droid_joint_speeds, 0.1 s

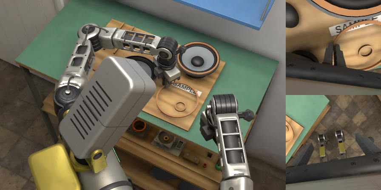R joints 126 31 -99 99 -58 95 -112, 392 -99 207, 0 0 -100, 0 -100 0, 110. L joints 82 59 -75 107 88 -98 54, 427 267 39, 1 0 -100, 10 -99 0, 6. Torso joints 321. Base. Camera -12 -515 1279, 22 52 -83, 90 -43 -3

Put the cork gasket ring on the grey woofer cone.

[0.00, 0.00, 0.00, 0.00, 0.00, 0.00, 0.00, 0.00, 0.28, -0.11, 0.18, -0.11, 0.23, -0.36, 0.04, 0.95, 0.000, 0.000, 0.000, 0.00]
